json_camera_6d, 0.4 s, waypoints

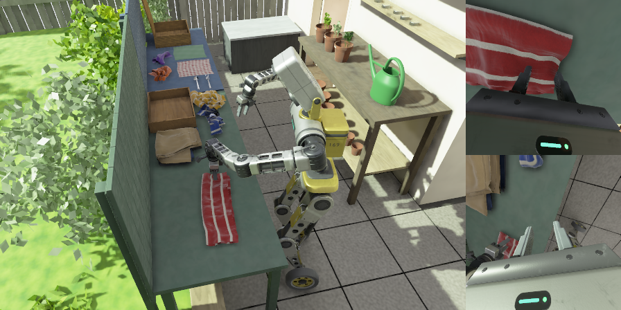R 52 -238 1895, -23 72 65, 76 -28 59, 40. L -95 106 1808, 3 75 66, -4 -66 75, 46. Base. Camera 2112, -3 -75 -66
{"right": {"position": [0.052, -0.238, 1.895], "rotation": [-0.608, -0.632, 0.480, 0.759, -0.284, 0.587], "gripper": 0.040}, "left": {"position": [-0.095, 0.106, 1.808], "rotation": [-0.999, 0.048, -0.006, -0.036, -0.663, 0.748], "gripper": 0.046}, "base": [0.000, 0.000, 0.000]}

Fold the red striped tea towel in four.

{"right": {"position": [0.053, -0.238, 1.895], "rotation": [-0.608, -0.633, 0.480, 0.759, -0.284, 0.586], "gripper": 0.040}, "left": {"position": [-0.093, 0.117, 1.799], "rotation": [-0.999, 0.049, -0.005, -0.037, -0.663, 0.748], "gripper": 0.052}, "base": [0.000, 0.000, 0.000]}
